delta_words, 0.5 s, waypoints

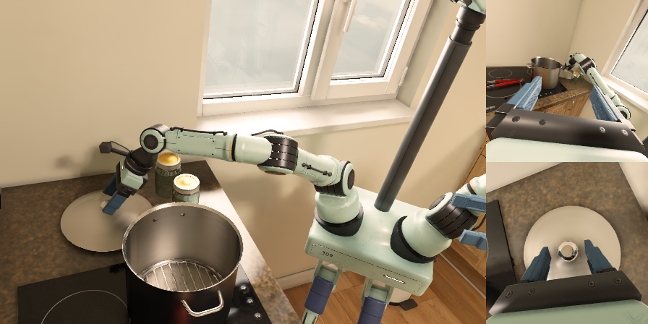R -255 743 825, -52 84 -14, -25 0 97, 66. L 499 482 586, -97 7 25, 24 -7 97, 94. Camera 811, 8 57 82, 99 -13 0

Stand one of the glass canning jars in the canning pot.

R right 115 up 76 away 27 tipaway 2 tipright 9 open 24 L right 0
